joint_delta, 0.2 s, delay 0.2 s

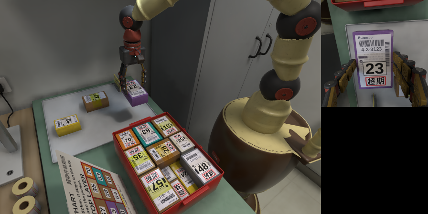R joints 30 10 23 92 0 53 50, 518 -285 204, 1 -1 -100, 98 18 1, 77. Torso joints 157. Base. Camera 657 395 672, -28 -71 -65, -94 33 5

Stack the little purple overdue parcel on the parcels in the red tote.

R406427521582504474587494 B500500500
